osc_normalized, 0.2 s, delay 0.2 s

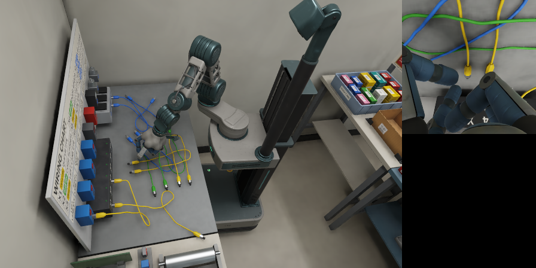R 489 116 889, 41 6 -91, 53 80 29, 43, tips 0 -31 128, -24 0 98, 0 31 157, -31 0 157. Base. Camera 415 835 1916, -15 -62 -77, -99 12 10

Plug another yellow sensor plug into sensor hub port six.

[0.004, -0.005, -0.003, 0.000, 0.000, 0.000, 0.47, 0.000, 0.000, 0.000, 0.000, 0.000, 0.000, 0.000, 0.000, 0.000, 0.000, 0.000, 0.000, 0.000, 0.000, 0.000]
